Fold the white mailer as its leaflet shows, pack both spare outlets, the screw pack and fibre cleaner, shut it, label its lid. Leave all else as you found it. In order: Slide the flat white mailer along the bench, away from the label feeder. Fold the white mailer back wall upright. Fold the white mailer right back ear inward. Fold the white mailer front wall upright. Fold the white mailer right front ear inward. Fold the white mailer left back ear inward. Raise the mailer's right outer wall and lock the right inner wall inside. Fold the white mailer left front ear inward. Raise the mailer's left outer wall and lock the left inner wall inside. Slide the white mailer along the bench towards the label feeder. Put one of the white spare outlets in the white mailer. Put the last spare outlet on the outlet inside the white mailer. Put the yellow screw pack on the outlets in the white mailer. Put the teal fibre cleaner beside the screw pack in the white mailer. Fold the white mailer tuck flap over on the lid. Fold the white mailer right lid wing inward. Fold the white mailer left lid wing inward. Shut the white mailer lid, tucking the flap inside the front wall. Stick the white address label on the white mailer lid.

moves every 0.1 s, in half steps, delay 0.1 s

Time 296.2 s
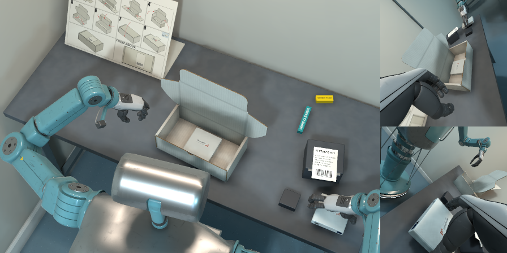C558 R602905420506599513410500543096t515479618i521615619m504616620e601860341 L449872488497600508405500469026t515474624i521433625m504433625e370855450

Rt500502502i500495503m500496502
Rt500508505i500489506m500491505
Rt500511506i500485506m500487505
Rt500514505i500493503m500488503
Rt500503501i500502500m500495501
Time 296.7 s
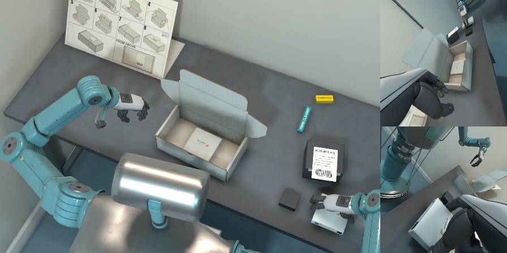C558 R602905420506599513410500543096t515483621i521608623m504610624e601860341 L449872488497600508405500469026t515474624i521433625m504433625e370855450

Rt500503501i500501500m500501500
Rt500509502i499492502m500499500
Rt500517504i499488503m500495500
Rt501522505i499485504m500493501
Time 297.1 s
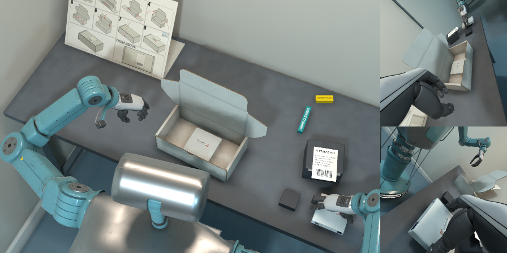C558 R602905420506599513410500543096t515486622i522608623m504603626e601860341 L449872489497600508405500469026t515474624i521433625m504433625e370855450

hold
Rt501523504i500484504m500490500
hold
hold
R500474500
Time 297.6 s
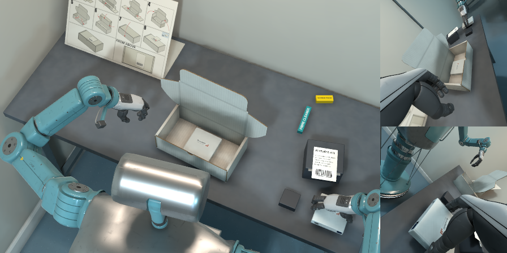C558 R602905420506599513410500543096t515488623i521605624m504602626e601860341 L449872488497600508405500469026t515474624i521433625m504433625e370855450

R499446502
R481426514500502500500
R460424526
R437440541500502500500
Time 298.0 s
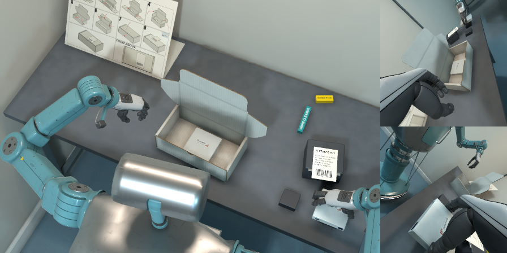C558 R601895422506599513410500543096t515489623i522605624m504601625e602857342 L449872488497600508405500469026t515474624i521433625m504433625e370855450

R421460551500502500500
R412474556500502500500
R411482559
R411488559
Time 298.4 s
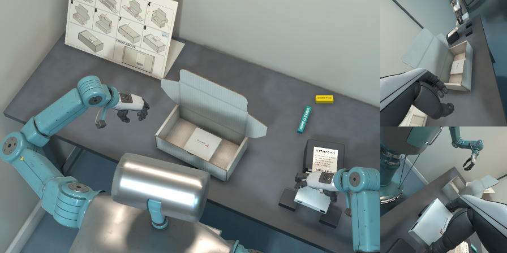C558 R585886432507599512411501545096t515489623i522605624m504601625e602860351 L449872489497600508405500469026t515474624i521433625m504433625e370855450

R411490559501502502500
R411492559
R409492559502502499500
R409494559502502499500t500522504i499484504
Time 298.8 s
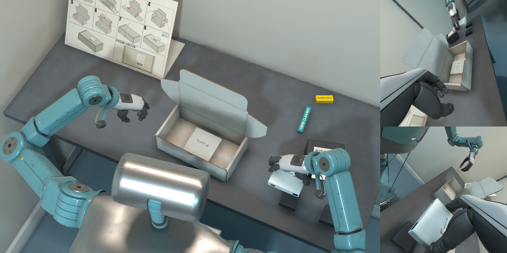C558 R566883444506599512411500546096t515489623i522605624m504601625e598865368 L449872488497600508405500469026t515474624i521433625m504433625e370855450

R411496559
R411498559501502502500
R410498557
R410498557500502500500
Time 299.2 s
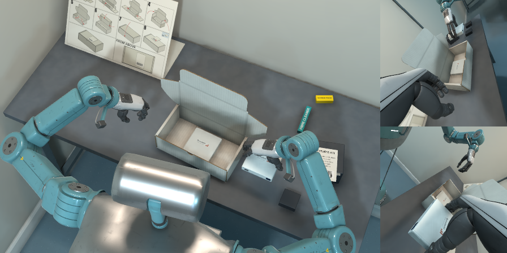C558 R547882457507599512412500547096t515488623i521605624m504601625e590868385 L449872489497600508405500469026t515474624i521433625m504433625e370855450

R411498559
R409498559502502501500
R409500559502502501500
R411502559
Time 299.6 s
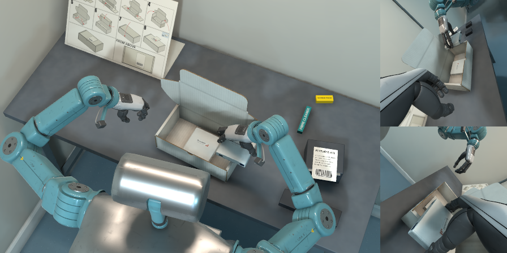C558 R527882469507599512412500548096t515488623i521605624m504601625e578867400 L449872489497600508405500469026t515474624i521433625m504433625e370855450

R412506558500502500500
R414516556
R422528549502502499500
R454546530
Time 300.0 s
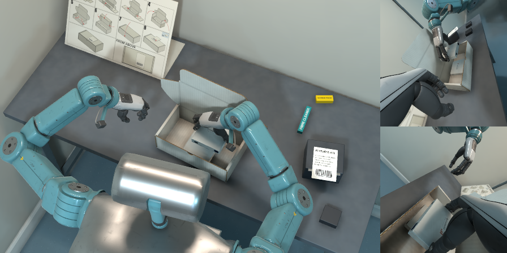C558 R508884482507599511413501549096t515488623i521605624m504601625e563865413 L449872489497600508405500469026t515474624i521433625m504433625e370855450

R486562510
R500572500
R502570499
R502554499
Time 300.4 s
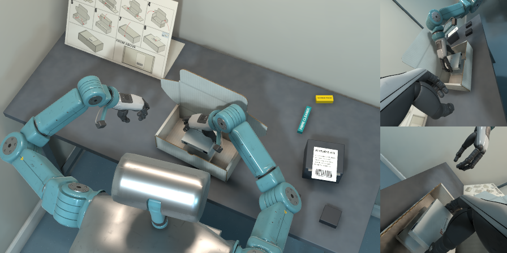C558 R502896485508599512413501550096t515488623i521605624m504601625e557869413 L449872488497600508405500469026t515474624i521433625m504433625e370855450

R502536499t500516504i499487504m501493501
R502516499t500505501i500496501m500498500
Rt500501500i500501500m500501500
Rt500502501i500501500m500503500
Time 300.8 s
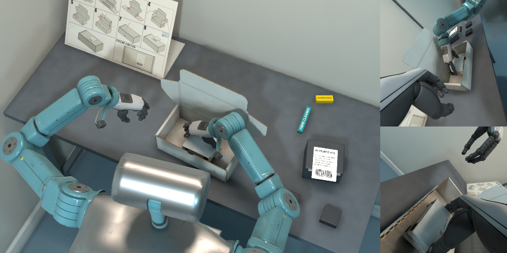C558 R502904485507599512413500550096t514485622i521605624m504600626e557873411 L449872488497600508405500469026t515474624i521433625m504433625e370855450

R500502500t500501501i500503499m500504500
Rt501500500i500503498m500504500
Rt501497499i500508496m500507498
Rt501494496i500511493m500510496
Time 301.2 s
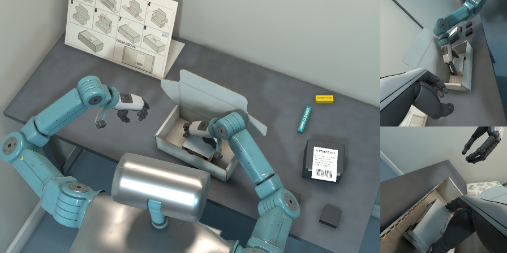C558 R503904485507599512413500550096t514484622i521608623m504603626e557873411 L449872488497600508405500469026t515474624i521433625m504433625e370855450

Rt501495496i500511492
Rt500498498i500510494
Rt500502500i500501498
Ri500495502
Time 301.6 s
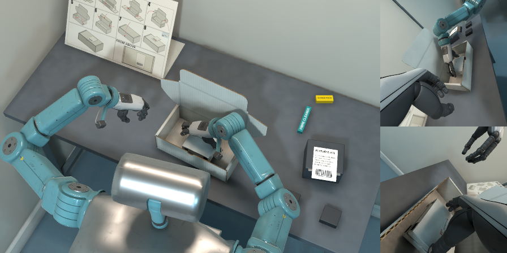C558 R503904485507599512413500550096t516478618i521619617m504613622e557873411 L449872488497600508405500469026t515474624i521433625m504433625e370855450

Rt500501500i500493504
hold
Ri500498501
hold
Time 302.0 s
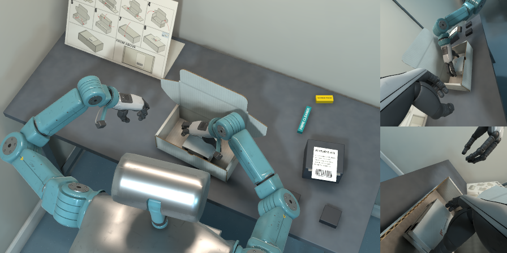C558 R502904485507599512413500550096t515480619i521614620m504614622e557873411 L449872488497600508405500469026t515474624i521433625m504433625e370855450

hold
R499468498
R499436496
R497422497
R504428493t500503502i500498502m500496502
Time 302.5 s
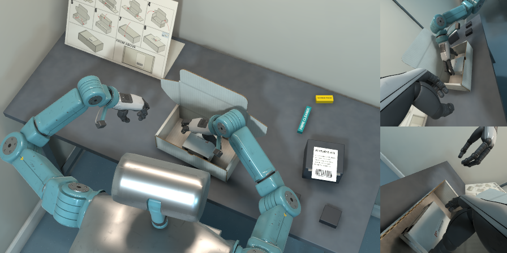C558 R502898485507599512413500550096t515481619i521613620m504614622e557870412 L449872489497600508405500469026t515474624i521433625m504433625e370855450

R538452479504504499500t500505503i500496503m500494503
R577480464507506496500t500506503i500494503m500494503
R597494454509506493500m500498501e580510444
R599496453509506493500t500511503i500492503m500496501e578506438
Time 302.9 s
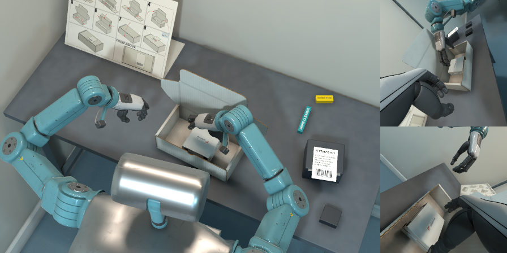C558 R510887481509598515415500552096t515485622i521609623m504608624e565868410 L449872489497600508405500469026t515474624i521433625m504433625e370855450

R597496454509506493500t500503501i500499500m500499500
R597496454508506492500t500506502i500497501m500497501
R598496456508506492500t500496499i500502499m500500501
R598496456509508493500
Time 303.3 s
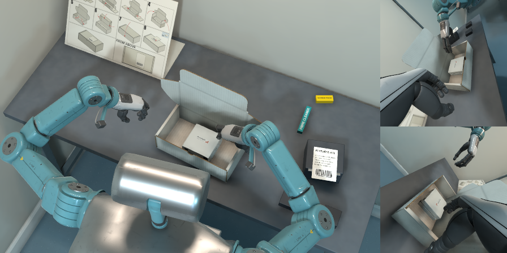C558 R531886471515597521417501556096t515491624i521604624m504606625e580869396 L449872489497600508405500469026t515474624i521433625m504433625e370855450

R598494456509508493500i500502500m500501500
R598494458509506493500
R599494460509506493500
R599494460508506492500
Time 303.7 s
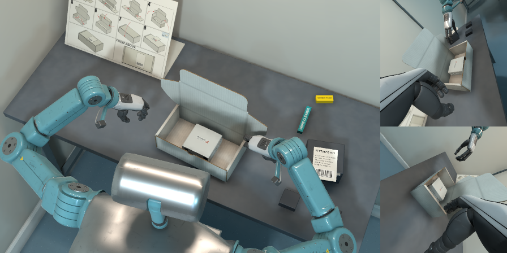C558 R553885462521594527420500560096t515488623i521607624m504606626e592868379 L449872488497600508405500469026t515474624i521433625m504433625e370855450

R599494460508506492500
R599492462509506493500
R600492465509508493500
R603490467509508493500
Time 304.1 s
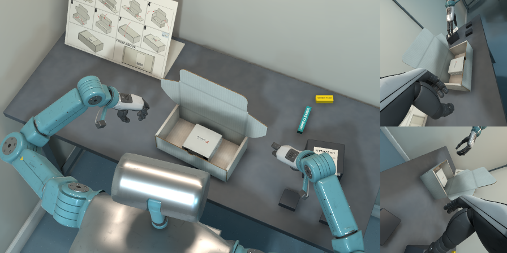C558 R574883454527591532423500563096t515488623i521606624m504606625e600862361 L449872488497600508405500469026t515474624i521433625m504433625e370855450

R602490471509506493500
R597488475509506493500
R560492485505504495500
hold
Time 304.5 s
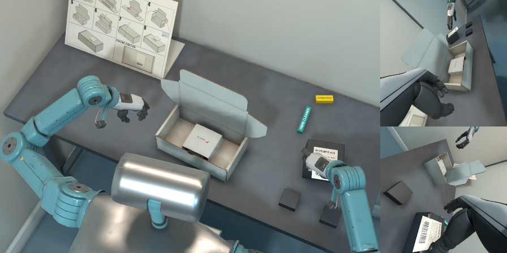C558 R593881448532588536425500567096t515488623i521606624m504606625e603855347 L449872488497600508405500469026t515474624i521433625m504433625e370855450

hold
R500500500
hold
hold
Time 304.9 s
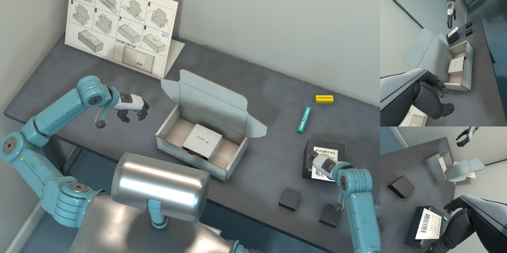C558 R598880447534586537426500567096t515488623i521606624m504606625e603854346 L449872489497600508405500469026t515474624i521433625m504433625e370855450

hold
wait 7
B499495505
B498487514
B497477525
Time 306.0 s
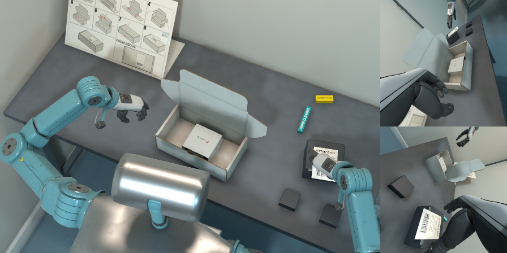C558 R598880448534586537425500567096t515488623i521606624m504606625e604854346 L448872488497600508405500468026t515474624i521433625m504433625e370855449

B496467534
B495458543
B495451551
B495445557
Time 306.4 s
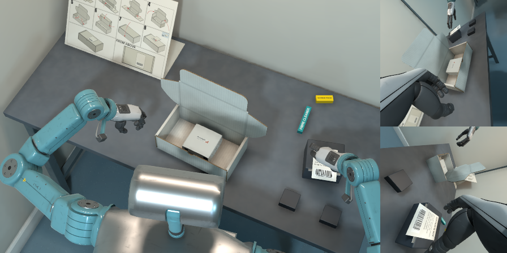C558 R601880455529586541418500558096t515488623i521606624m504606625e616854354 L447872477496600508410500457026t515474624i521433625m504433625e373855432

B494440562
B494436567
B495434569
B495433570
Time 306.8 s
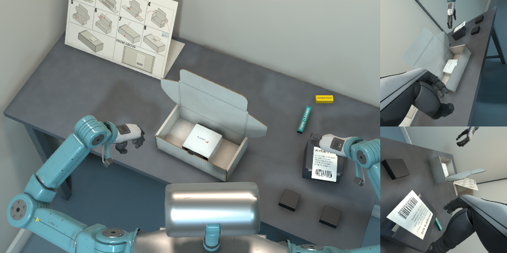C558 R603880465522587545410500543096t515488623i521606624m504606625e637854371 L448872462495600507418500443026t515474624i521433625m504433625e384855402

R500502502 B494434569
B494436567
B495440563
B495445558
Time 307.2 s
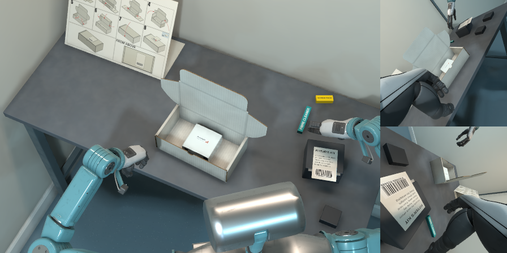C558 R603880480512587549403500523096t515488623i521606624m504606625e656854394 L452872443493600506432500427026t515474624i521433625m504433625e402855371

B495451551
B496458544
B497466535
B497475526
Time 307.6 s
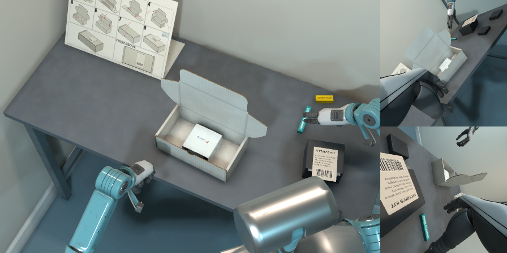C558 R601880492503587550400500506096t515488623i521606624m504606625e667854415 L459872429492600505446500416026t515474624i521433625m504433625e420855351

B498485516
B499495507
hold
hold
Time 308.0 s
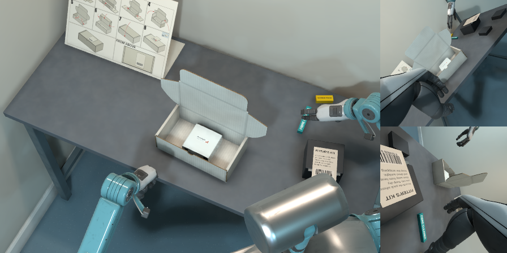C558 R600880494501587550400500501096t515488623i521606624m504606625e670854422 L461872426492600504450500414026t515474624i521433625m504433625e427855345

hold
hold
hold
hold
R513522537499500502500t500510502i500495502m500494500
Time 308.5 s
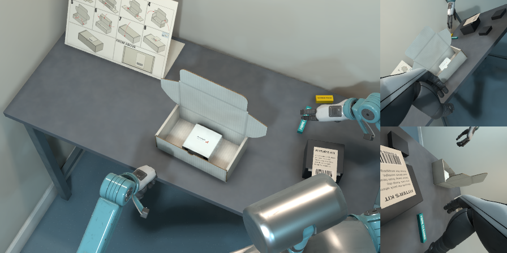C558 R600880494501586550400500502096t515488623i521606624m504606625e670854422 L460872426492600504449500414026t515474624i521433625m504433625e427855345

R525544577i500489502m500489500
R529556592500500504500i500493501m500489500
R529554592t500504500i500496500m500495500
R531552593501500503500i500498500m500498500
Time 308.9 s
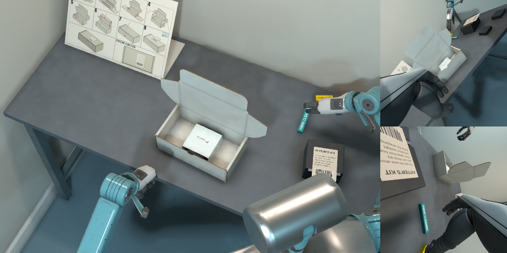C558 R604888507499587549400498501085t515497625i521597626m504597625e664860426 L460872426492600504449500414026t515474624i521433625m504433625e427855345

R531552593501500503500t500504501m500498500
R529552587501500503500t499500500i500499500m500499500
R525546581t500503500i500499500m500499500
R518532555502502501500t500510501i500495501m500497500
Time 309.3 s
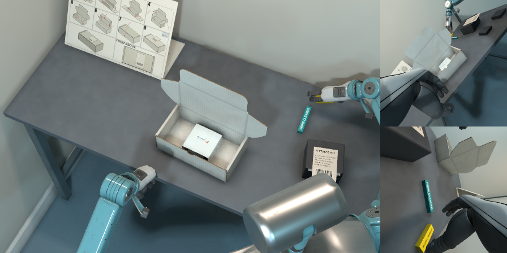C558 R610899526496587549400495501080t515500625i521595626m504594625e650863436 L460872426492600504449500414026t515474624i521433625m504433625e427855345

R508514526t501518500i500490501m500494500
Rt500498500i500501500m500500499
Rt500491499i500504499m500503500
hold
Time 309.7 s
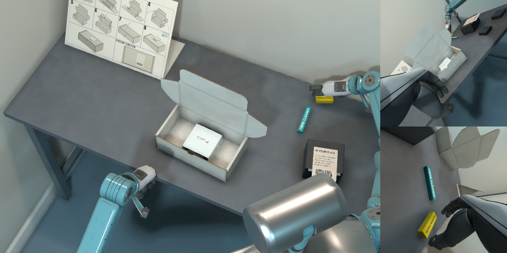C558 R612903533496587550400495502063t516512626i521589627m504590625e642861442 L460872426492600504449500414026t515474624i521433625m504433625e427855345

hold
hold
R502500501
hold
hold
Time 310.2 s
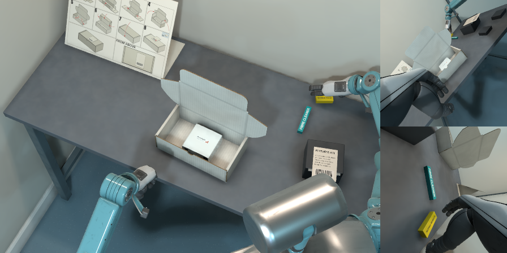C558 R613903533497587550400495502079t515500625i521594626m504594625e642861442 L460872426492600504449500414026t515474624i521433625m504433625e427855345

R498504499
R496518498501500498500
R497532496500498496500
R499536497
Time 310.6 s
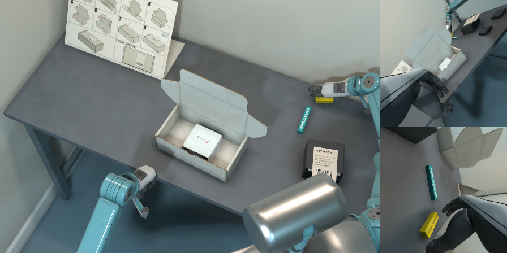C558 R612905533497586550400495502079t515500625i521594626m504594625e642862442 L460872426492600504449500414026t515474624i521433625m504433625e427855345

R498530499
R500518500
hold
hold
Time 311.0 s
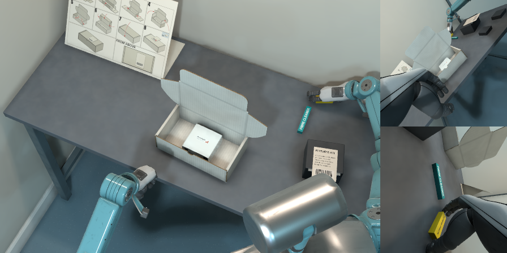C558 R612911533498587550400497501079t515500625i521594626m504594625e640863442 L460872426492600504449500414026t515474624i521433625m504433625e427855345

Ri500499500m500497500
Rt500506500i500493500m500492500
Rt500510500i500490500m500488500
Ri500490500m500488500
Rt500509500i500490500m500495500
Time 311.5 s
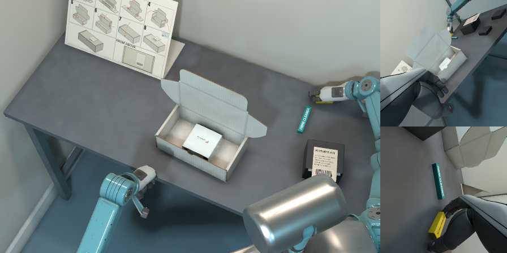C558 R612911533498587550400497501065t515506625i521588626m504585626e640863442 L460872426492600504449500414026t515474624i521433625m504433625e427855345

Rt500502500i500496500m500497500
Rt500496500i501496500m500499500
Rt500499500i501499500
Rt501506500i500497500m500498500
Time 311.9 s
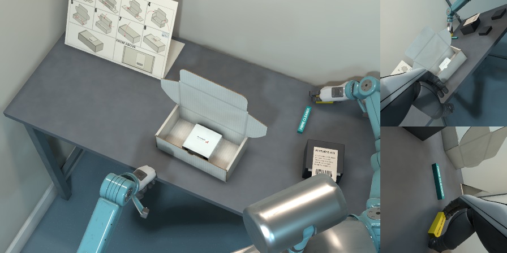C558 R612911533497587550400497501059t515508625i520583626m504582626e640863442 L460872426492600504449500414026t515474624i521433625m504433625e427855345

Rt501511499i500493499m500496499
Rt501511499
Rt501511499i500492499m500493499
Rt501512499i500492500m500493499
hold
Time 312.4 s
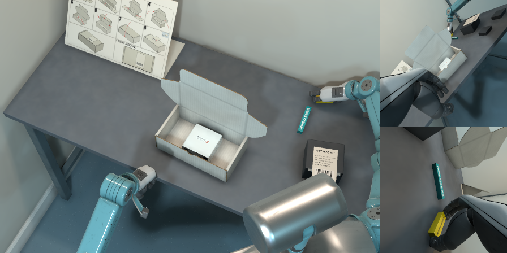C558 R612911533498587550400497501055t515510624i520581625m504580625e640863442 L460872426492600504449500414026t515474624i521433625m504433625e427855345

Rt500512499
R500500500
R500492500
R499484497
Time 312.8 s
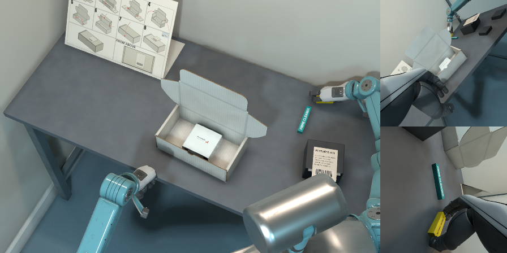C558 R612910533498587550400497501054t515510624i521580626m504579625e640863442 L460872426492600504449500414026t515474624i521433625m504433625e427855345

R497476496
R496470494500502500500
R483448476493504501500
R467426453487506500500
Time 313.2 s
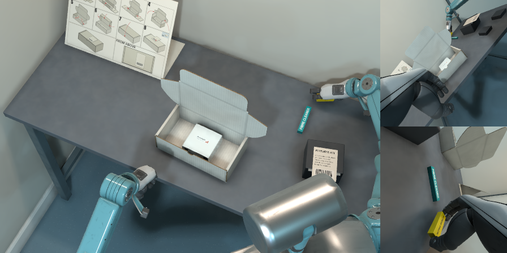C558 R612906532498587550400497501053t514511624i521581626m504578625e643863441 L460872426492600504449500414026t515474624i521433625m504433625e427855345

R456424434484508501500t501510499m501497499
R451434423483508503500t501509499e547486476
R449450417483508503500i500493499
R448462410483508503500m500498500
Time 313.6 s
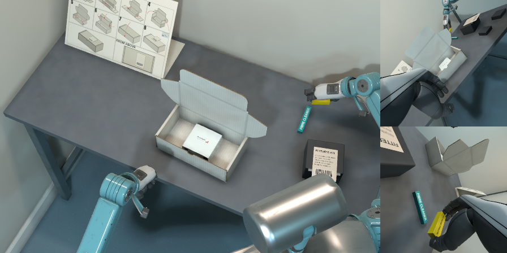C558 R603891519500591541400497507053t514511624i521580626m504577625e652861436 L460872426492600504449500414026t515474624i521433625m504433625e427855345

R445474407483508503500t501508500i499494499
R446484405483508503500i499495500
R447490403483508503500
R447492403482508505500
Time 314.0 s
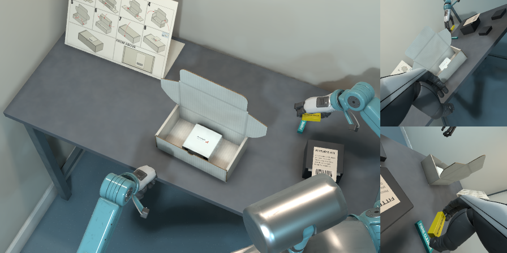C558 R591885496502596529401497515054t514510624i521581625m504578625e659860432 L460872426492600504449500414026t515474624i521433625m504433625e427855345

R445494402482508505500
R445496402483508503500
R447496403485508504500
R447498403489510504500
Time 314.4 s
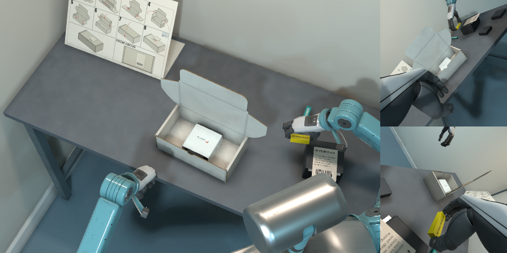C558 R579884475501598517402497521054t515510624i521581626m504578625e660861430 L460872426492600504449500414026t515474624i521433625m504433625e427855345

R444498404492510503500
R437498410495508502500
R420498430495508502500
R405498457497508501500
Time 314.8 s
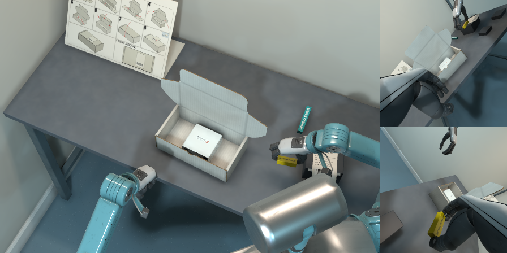C558 R566884455500599513404497528054t515510624i521581626m504578625e656865431 L460872426492600504449500414026t515474624i521433625m504433625e427855345

R394496489503510499500
R392496517510510498500
R393496533516510494500
R397498543519508493500
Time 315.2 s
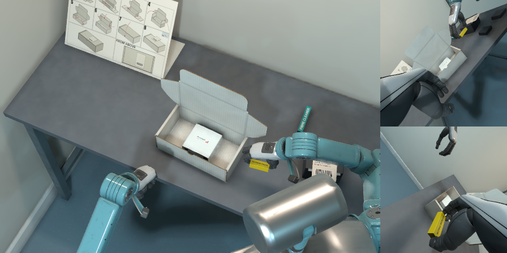C558 R544883454503599516406497535054t515510624i521581626m504578625e632870441 L460872426492600504449499414026t515474624i521433625m504433625e427855345

R398498551521508493500
R399498553521510493500
R401498554521510493500
R401502557522510491500
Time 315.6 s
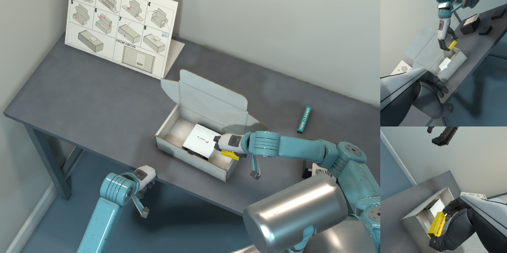C558 R525882464509595528408497540054t515510624i521581626m504578625e608867446 L460872426492600504449499414026t515474624i521433625m504433625e427855345

R402506559522510491500
R405514559520508492500
R413536556516508494500e415474479
R427554549512508494500e430472479
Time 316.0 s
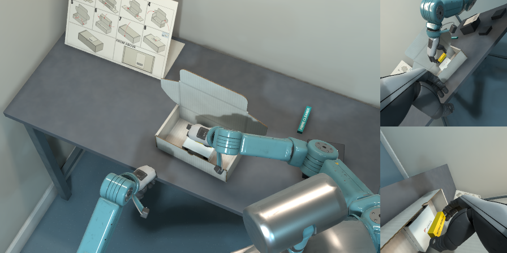C558 R502884477520589542412497547054t515510624i521581626m504578625e587861444 L460872426492600504449500414026t515474624i521433625m504433625e427855345

R458540531e460480487
R487516514e488492497
R502504505501500503500
hold
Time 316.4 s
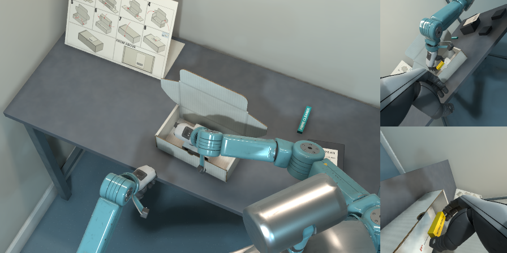C558 R495890482523587544413497549054t515510624i521581626m504578625e577856441 L460872426492600504449500414026t515474624i521433625m504433625e427855345

hold
hold
hold
R499522497e502500501
R498542495e504502502
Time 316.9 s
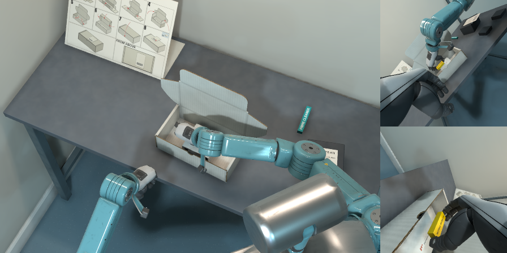C558 R495891483522587545413497550054t515510624i521581626m504578625e577857441 L460872426492600504449500414026t515474624i521433625m504433625e427855345

R501542498e502502501
R500530500t501506500i499495500m501498500e502502501
R500514500t500502500i500498500m500499500
R500506500t500499500i500501500m500501500
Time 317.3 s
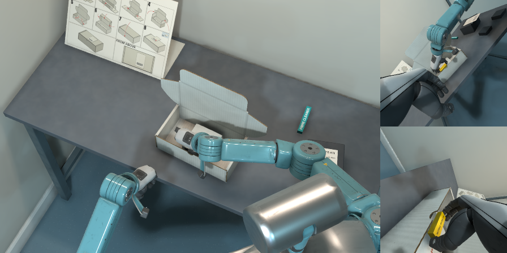C558 R495898482522587545413496550054t515510624i521581626m504578626e578857441 L460872426492600504449500414026t515474624i521433625m504433625e427855345

Rt500499500i500502500
Rt500498500i500502500m500502500
Rt501497500i500503500m500503500
Rt501494500i500505500m500508500
